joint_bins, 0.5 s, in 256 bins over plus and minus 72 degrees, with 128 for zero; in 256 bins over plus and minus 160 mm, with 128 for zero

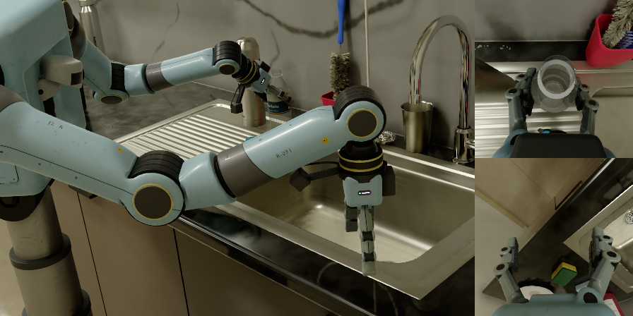R joints 56 0 58 0 -112 0, 628 -241 122, 0 0 -100, 0 100 0, 104. L joints 4 48 105 13 -74 54, 504 565 93, 53 47 -70, 66 -75 0, 56. Torso joints 479. Camera 542 -1125 698, -10 91 -41, 99 5 -11

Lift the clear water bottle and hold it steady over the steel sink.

128 128 128 128 128 128 255 128 128 128 128 128 128 131 128
